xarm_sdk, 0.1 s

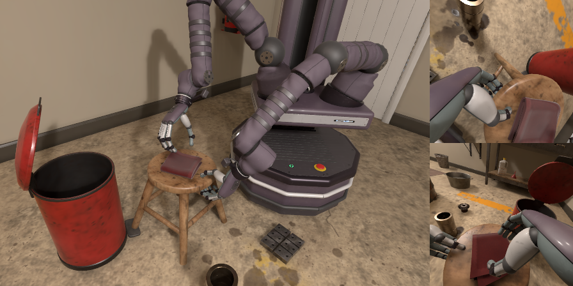R 313 -503 389, 32 25 -91, 70 -71 5, 63, tips 15 3 139, 21 80 140, 4 81 140, -12 81 136, -28 84 121. L 391 -420 297, -60 -72 -35, -49 -1 87, 28, tips 17 -25 139, 21 -70 140, 4 -65 141, -12 -62 135, -28 -66 121. Camera 1107 -394 908, -85 1 -53, -2 100 5
right.set_servo_cartesian([312.7, -502.7, 389.0, 176.8, -23.7, 45.8])
right.set_gripper_position(466)
right.move_thumb(14.9, 3.0, 139.1)
right.move_index(20.7, 80.5, 140.4)
right.move_middle(4.0, 80.7, 140.4)
right.move_ring(-12.4, 81.0, 135.7)
right.move_little(-27.8, 83.5, 120.5)
left.set_servo_cartesian([390.6, -420.2, 297.1, 111.8, -20.3, -47.7])
left.set_gripper_position(207)
left.move_thumb(16.7, -24.6, 139.1)
left.move_index(21.3, -69.9, 140.3)
left.move_middle(4.4, -64.8, 140.5)
left.move_ring(-12.2, -61.9, 135.2)
left.move_little(-27.5, -65.9, 120.9)

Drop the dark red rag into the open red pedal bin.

right.set_servo_cartesian([331.1, -494.5, 380.2, 171.9, -17.4, 49.5])
right.set_gripper_position(469)
right.move_thumb(15.0, 2.9, 139.1)
right.move_index(20.6, 80.9, 140.4)
right.move_middle(4.5, 81.0, 140.3)
right.move_ring(-12.3, 80.8, 135.8)
right.move_little(-27.8, 83.7, 120.5)
left.set_servo_cartesian([389.8, -416.8, 292.9, 112.9, -20.3, -48.2])
left.set_gripper_position(95)
left.move_thumb(10.0, -52.6, 130.1)
left.move_index(19.9, -51.6, 134.1)
left.move_middle(4.6, -52.6, 135.1)
left.move_ring(-11.5, -57.8, 133.1)
left.move_little(-27.5, -66.2, 120.8)
